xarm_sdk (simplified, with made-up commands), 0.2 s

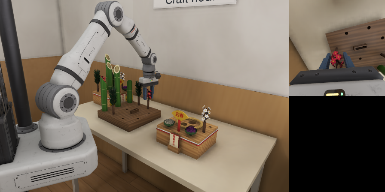R 546 312 117, -1 0 -100, -96 -27 1, 41. Base. Camera 70 -748 507, 37 87 -31, 92 -39 1
arm.set_servo_cartesian([545.8, 312.0, 117.0, 179.7, 0.0, -74.5])
arm.set_gripper_position(317)
base.move(0.0, 0.0, 0.0)

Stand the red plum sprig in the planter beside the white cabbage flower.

arm.set_servo_cartesian([545.6, 312.0, 117.0, 179.7, 0.0, -74.5])
arm.set_gripper_position(297)
base.move(0.1, 0.0, 0.0)
